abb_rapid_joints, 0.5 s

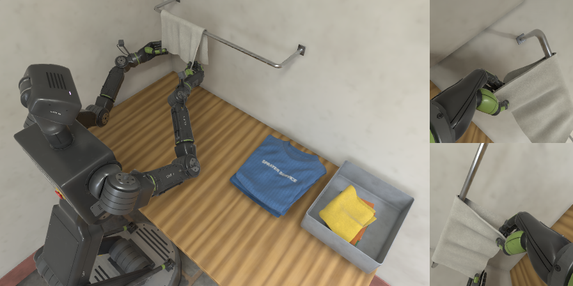R joints 54 -1 -48 77 -17 -39 148, 676 121 1145, 54 84 9, 84 -53 -12, 0, tips 16 42 122, 20 57 124, 3 58 125, -13 54 122, -28 55 110. L joints 43 19 15 67 79 -44 31, 706 332 1125, 53 -84 15, -85 -53 0, 22, tips 15 -29 124, 21 -65 125, 4 -66 125, -13 -66 121, -28 -68 109. Torso joints 437. Base. Camera -101 -703 1924, 48 43 -76, 66 -75 0
T_ROB_R: MoveAbsJ [54.1,-1.3,-47.8,77.3,-16.7,-39.3,148.5], vmax, fine, tool0;
T_ROB_R: g_MoveTo 0.4;
T_ROB_R: Set_thumb [15.5,42.2,121.9];
T_ROB_R: Set_index [20.4,57.5,124.5];
T_ROB_R: Set_middle [3.5,57.8,124.5];
T_ROB_R: Set_ring [-12.5,53.7,121.7];
T_ROB_R: Set_little [-27.6,55.3,109.6];
T_ROB_L: MoveAbsJ [42.9,19.0,15.2,66.6,79.4,-44.5,30.6], vmax, fine, tool0;
T_ROB_L: g_MoveTo 22.1;
T_ROB_L: Set_thumb [15.0,-28.9,124.5];
T_ROB_L: Set_index [21.0,-65.5,125.3];
T_ROB_L: Set_middle [4.1,-66.5,125.2];
T_ROB_L: Set_ring [-12.9,-65.7,121.4];
T_ROB_L: Set_little [-27.8,-67.9,109.2];
Set_torso [436.8];
Set_base [0.0,0.0,0.0];

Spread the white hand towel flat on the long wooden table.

T_ROB_R: g_MoveTo 0.0;
T_ROB_R: Set_thumb [16.9,54.0,117.1];
T_ROB_R: Set_index [20.8,50.0,122.0];
T_ROB_R: Set_middle [3.8,53.2,122.6];
T_ROB_R: Set_ring [-12.5,54.0,121.7];
T_ROB_R: Set_little [-27.5,55.3,109.6];
T_ROB_L: g_MoveTo 13.0;
T_ROB_L: Set_thumb [15.3,-35.5,123.0];
T_ROB_L: Set_index [21.0,-61.3,124.4];
T_ROB_L: Set_middle [4.1,-63.9,124.6];
T_ROB_L: Set_ring [-12.9,-59.2,121.4];
T_ROB_L: Set_little [-27.9,-61.5,109.2];
Set_base [-0.1,-0.1,0.0];
